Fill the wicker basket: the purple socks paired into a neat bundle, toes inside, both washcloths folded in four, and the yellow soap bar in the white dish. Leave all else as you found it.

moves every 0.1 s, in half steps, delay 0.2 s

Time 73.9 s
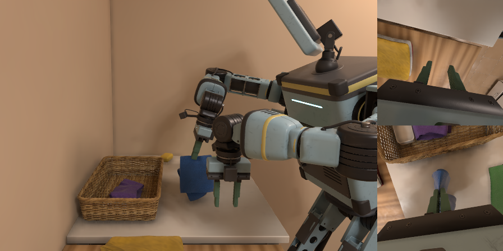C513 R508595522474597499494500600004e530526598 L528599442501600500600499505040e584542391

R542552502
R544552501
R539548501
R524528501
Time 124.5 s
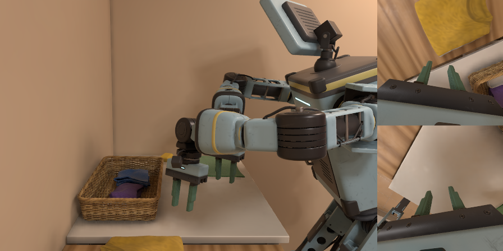C513 R533604501500600499419500558041e549529573 L496604449490598486419501558040e554537403

B497503420
B498503419
B498503418
B498503418
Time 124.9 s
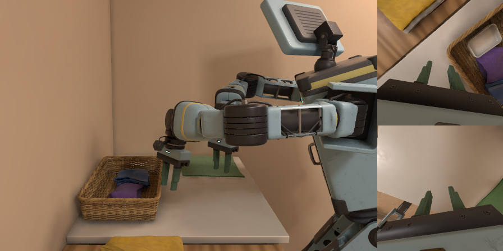C513 R534604525500600499435500576041e567529592 L485604483487599488435501576040e531537425

B498503421
B498502424
B497502426
B498502431
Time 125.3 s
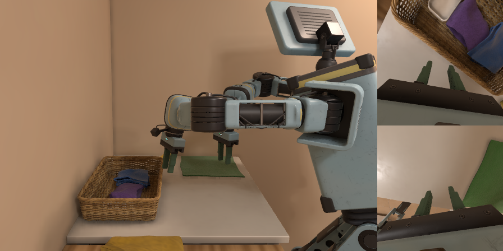C513 R540604549500600500456500590041e588529606 L483604521485598492456501590040e512537453

L500500500 B498503436
B498502440
B498502446
B499502454
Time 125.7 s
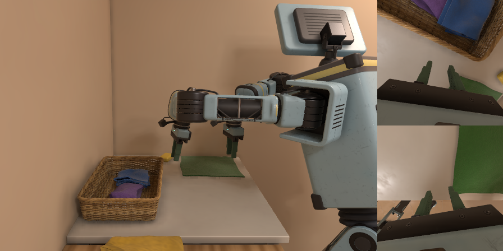C513 R550604568499600500476500597041e609529613 L489604553483598495476501597040e503537480

B499501461
B499501468
B499501475
B500501483
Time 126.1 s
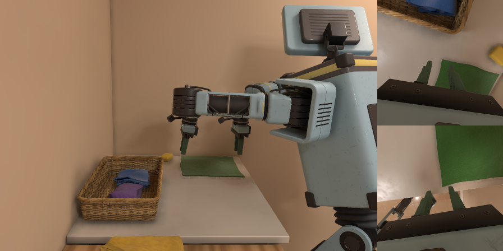C513 R559604580499600500490500600041e625529615 L496604574483598498491501600040e500537500

B500500492
hold
hold
hold
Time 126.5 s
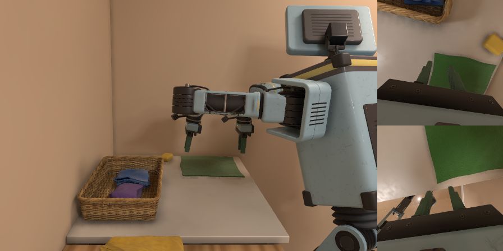C513 R563604584499600500496500600041e630529616 L500604581483598499496501600040e499537507

hold
hold
R502520499 L499520498
R503552497 L500552496
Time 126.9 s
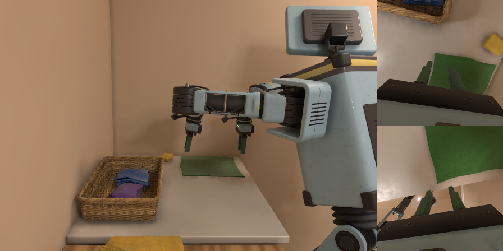C513 R563604584500600500496500600041e630529616 L500604581483598499496500600040e499537507

R504574494500498500500 L501574491500498500500
R503580497 L501578491
R503576497 L501576493502498499500
R505572496500498500500 L501572493
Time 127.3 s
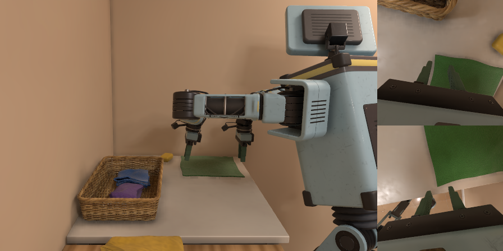C513 R564616583500600500495500600041e629535615 L500616580483598499495501600040e499542507

R503562497 L500562496
R502548499 L501548497
R501526497500500500500 L500534500
R500510500500500500460 L500518500500498500461
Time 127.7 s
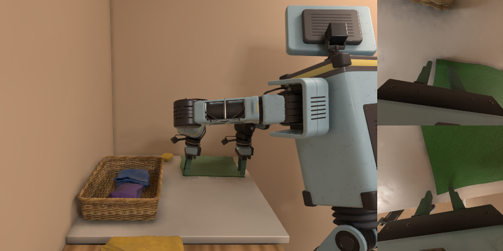C513 R564631582500600500494500600041e628545614 L500631579483599499495500600040e500549508

L499508498
R498504501 L497508497498500501500
R497502499 L496506495
hold
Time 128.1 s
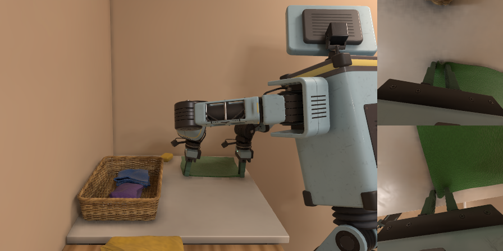C513 R565633582500600500494500600015e627547613 L500633579483599500494499600016e501551509

R499504498
hold
R500504500 L498506494
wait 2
R498462501 L500462496
R496420500 L502420495
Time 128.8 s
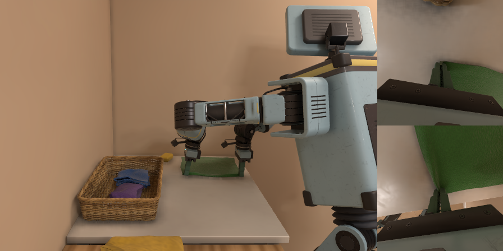C513 R564633582500600500494500600004e627547613 L500633579482598500494499600004e501551509

R495396498 L503396497
R498400490499502498500 L506398489497500499500
R498402486 L506400484
R497408484 L505408481e494456476
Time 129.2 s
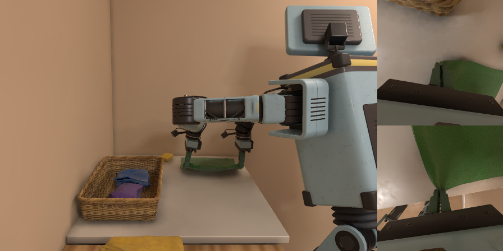C513 R563619582499600500494500600004e628539615 L500619578482598499494500600004e499545505

R499444487 L503444488
L500482496
R500502500499500498500
L499500503
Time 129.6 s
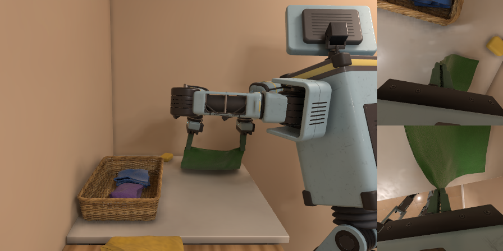C513 R563600579500600500495500600004e629528614 L501600575483599499494500600004e498537501

hold
hold
hold
hold
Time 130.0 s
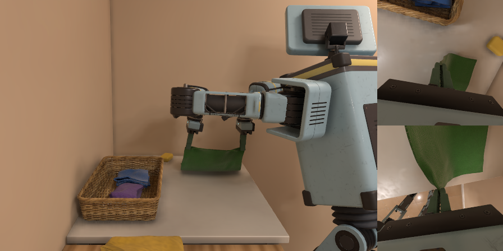C513 R563601579501600500494500600004e629529614 L501600575483599498494501600004e498537501

L503500501
hold
hold
hold
hold
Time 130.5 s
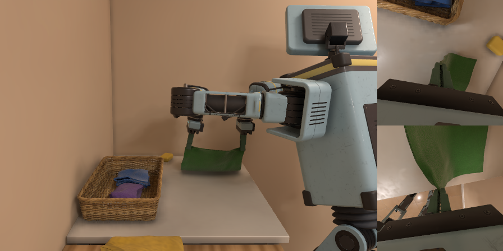C513 R563601579501600500494500600004e629529614 L502600575483599498494501600004e498537501

R499534529 L498534525
R496564556500498500500 L497566554500498500500
R492570573 L496572571
R493556579 L495558579
R493548581 L495548579
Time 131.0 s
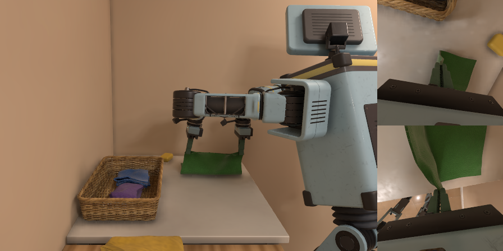C513 R563610587501600500493500600004e630533615 L501610583483599498493501600004e499540507

R494542583 L493542581
R495542574 L493540575
R495544565 L495544565
R496544556 L496546556
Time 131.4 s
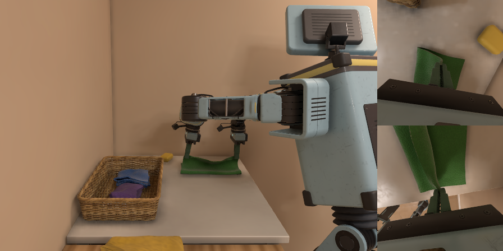C513 R561620605501600500494501600004e632541618 L499620600483599498493501600004e507547525

R495540550501500502536 L497542549501500502536
R497524529 L497524529
R499506509 L498504512
R500494500 L498494501
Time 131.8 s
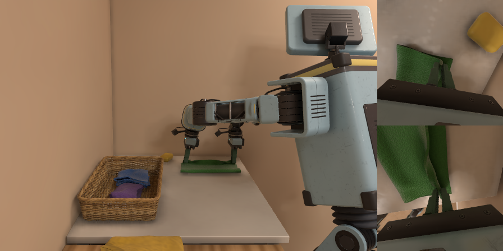C513 R560629616501600500493501600016e632548617 L499629611483599498493501600017e517554538

R499484498 L499486498
R505456496 L506460498500508500500
R514432492 L514438496500522500500
R529436481 L529446492503546501500e466460467
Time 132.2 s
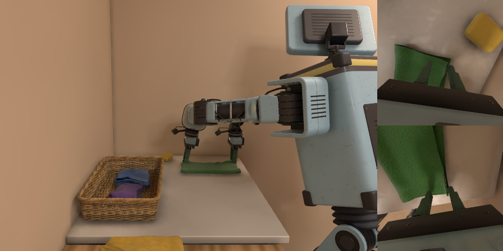C513 R560627616500600500493500600040e633548617 L499627611483598498494501600040e518553540

R542456471e531456526 L546474485503566503500
R547466467499500498500 L553486482503576503500
R547464467 L554486483503578503500
R547468467 L554488483503578501500
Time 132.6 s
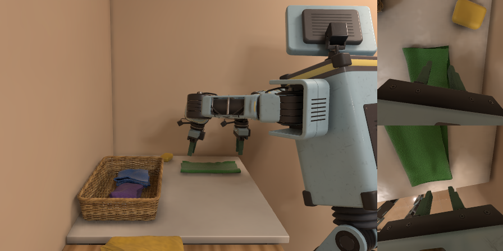C513 R567614612500600500493500600040e639538623 L506618609482598507532500595040e511546533

R548466469500502500500 L554486483503578501500
R548466469 L556486483503576503500
R547464467 L558486482505578502500
R547466467 L555486481503578501500
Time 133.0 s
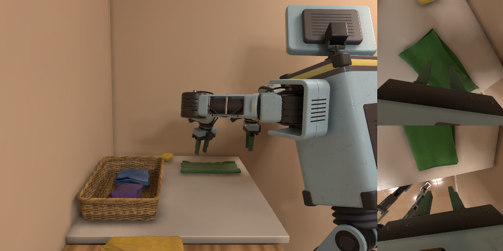C513 R578607605500600500494500600040e646531627 L518615606488598518580499560040e506544525

R544468470 L551488482503572501500e490488482
R527480482 L533494490503544501500
R510494493 L509498496500516500500
R500500500499500498500
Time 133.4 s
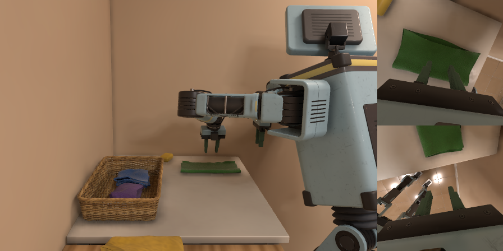C513 R587600598500600500494500600040e653525630 L530612602498597525600500510040e503542519

hold
L500506500
L498536501500502500500
L496570502500504500500
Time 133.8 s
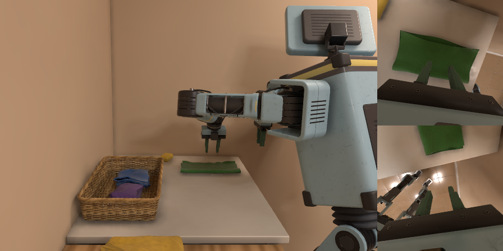C513 R588599598501600500495500600040e654525630 L530612602499597525600499507040e503542519

L494584502500504500500
L495580504500504500500
L497566503
L501550502
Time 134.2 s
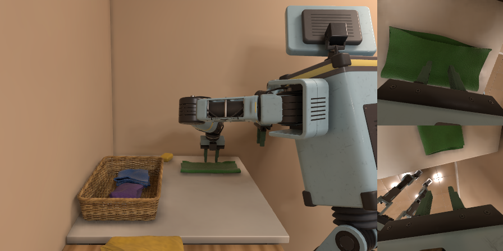C513 R588599598501600500495500600040e654525630 L529626602500597525600499504040e504548520

L501530502
L499526498500502500490
R497502503 L499520498499502498490
L500518500499500498490
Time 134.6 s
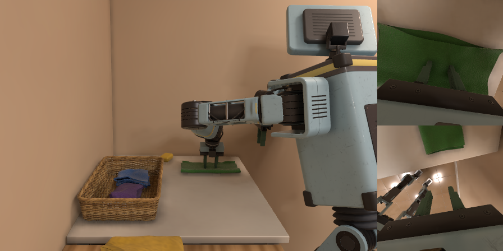C513 R588599597500600500494500600040e654524630 L529632603499597526600500503040e506553522

L501516497497500499490
L501514497497500499490
L500514496499500498490
L500514496499500498490
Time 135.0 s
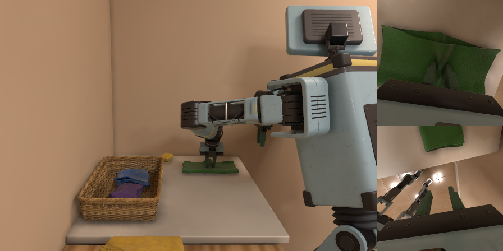C513 R588599597501600500494500600040e654525630 L529632603499597525600500503022e506553521

L500514496497500499493
L500514496498500501493
L498514496498500501495
L498514496497500499495
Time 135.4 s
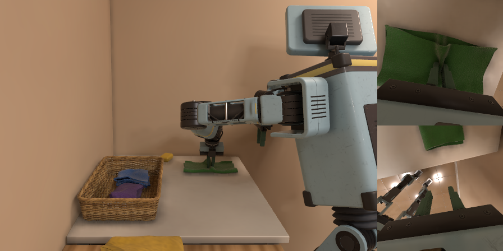C513 R588599598501600500495500600040e654525630 L529632603500597526600499503010e506553521

hold
hold
L496464495498482501500
L493428490498466501500
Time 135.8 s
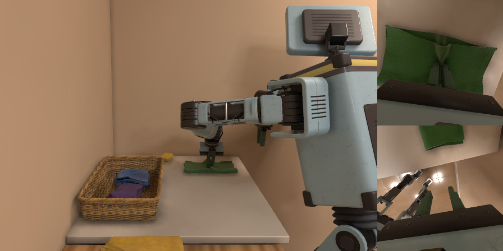C513 R588599598501600500495500600040e654525630 L529632603500597526600499502008e506553521

L494406492500462500500
L495402489500462500500
L487402486498460501500e491450489
L481412482498458501500e492452486
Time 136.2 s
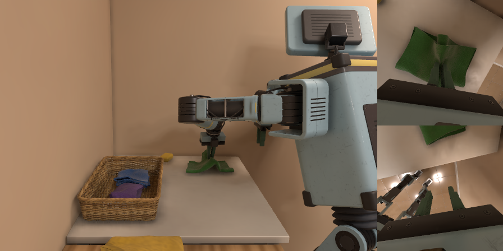C513 R588599598501600500495500600040e654525630 L528617601494597525597499525008e504547519

L471422473500456500500e491458478
L458432464500454500500
L446442451498452501500
L440448445498450501500
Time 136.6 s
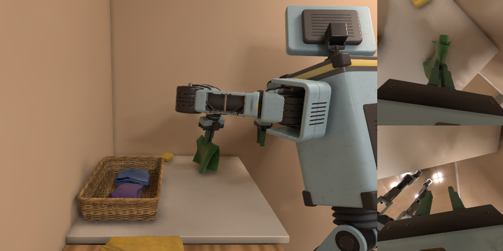C513 R588599598501600500495500600040e654524630 L523598597487597522584499554008e502537515

L434456441498448501500
L430458439500448500500
L432460438500450500500
L431458436498448501500
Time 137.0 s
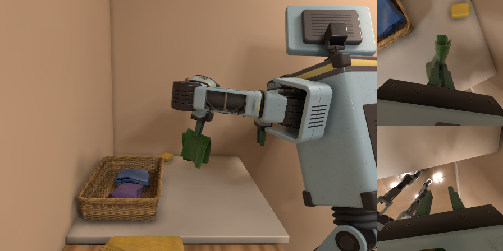C513 R588599598501600500495500600040e654525630 L509587584479597515558500582007e499533504

L432458438498448501500e497480451
L430458439498448501500
L431458436498448501500
L437462440500452500500
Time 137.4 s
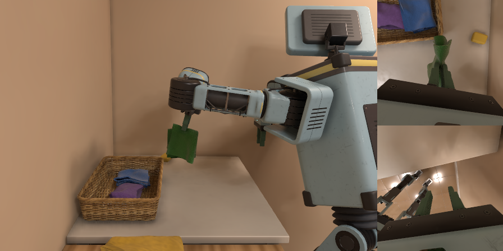C513 R588599598501600500494500600040e654525630 L494577570475597506522500597007e497529493

L461476465500470500500
L486492488
hold
L501502502499498503500
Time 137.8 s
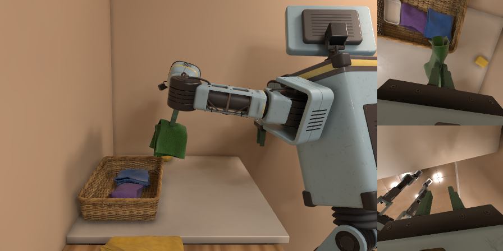C513 R588599598501600500495500600040e654525630 L484571560475597499495500600007e497528485

hold
hold
L500500500
hold
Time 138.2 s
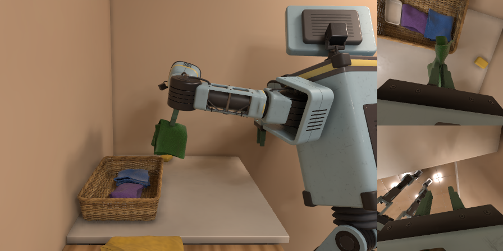C513 R588599598501600500495500600040e654525630 L484571560474596498494500600007e497528485

hold
hold
hold
hold
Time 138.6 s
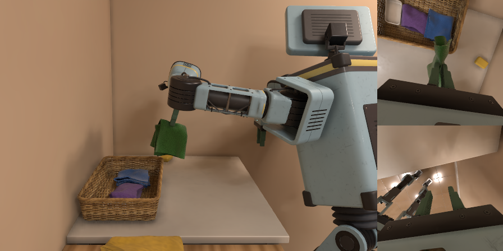C513 R588599598501600500495500600040e654525630 L484571560474596498494500600007e497528485

hold
hold
hold
hold
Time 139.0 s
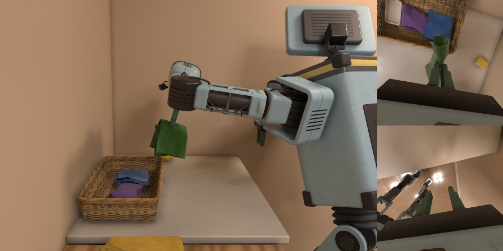C513 R588599598501600500494500600040e654525630 L484571560474596498494500600007e497528485

hold
hold
hold
hold
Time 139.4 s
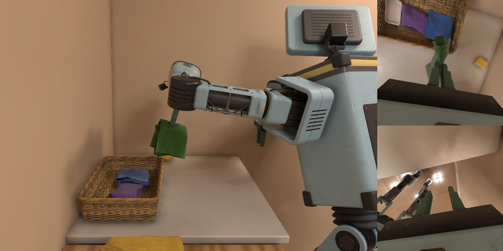C513 R588599598501600500494500600040e654525630 L484571560474596498494500600007e497528485

hold
hold
hold
hold
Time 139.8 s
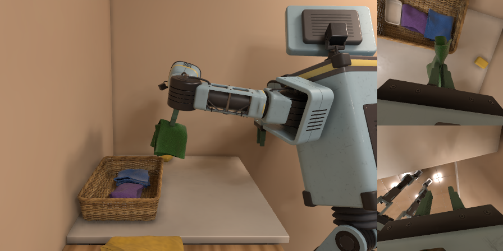C513 R588599598501600500494500600040e654525630 L484571560474596498494500600007e497528485

hold
hold
hold
hold
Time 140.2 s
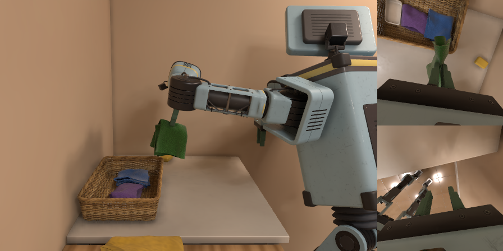C513 R588599598501600500495500600040e654525630 L484571560474596498494500600007e497528485

hold
hold
L495500493
L467502468
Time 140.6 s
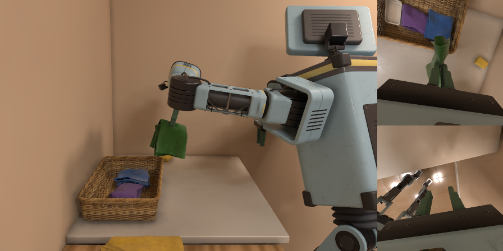C513 R588599598501600500495500600040e654525630 L484571560474596498494500600007e497528485

L437504440
L422504425502500499500
L421504423
L422504425
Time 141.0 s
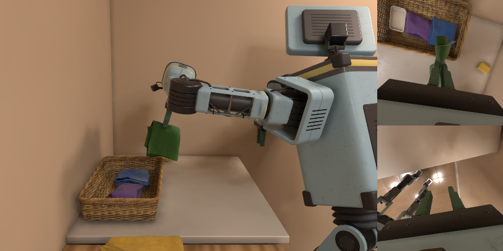C513 R588599598501600500495500600040e654525630 L475572551474596498494500600007e497529479

L422504425
L425506428
L430512432
L445528447
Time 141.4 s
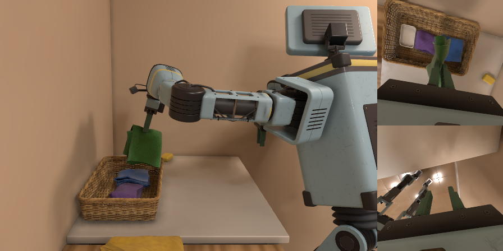C513 R588599598501600500495500600040e654525630 L458573534474597499495500600007e499532466

L462546466
L480566489e501508493
L493578509e498506505
L498574536502500499500e492508527
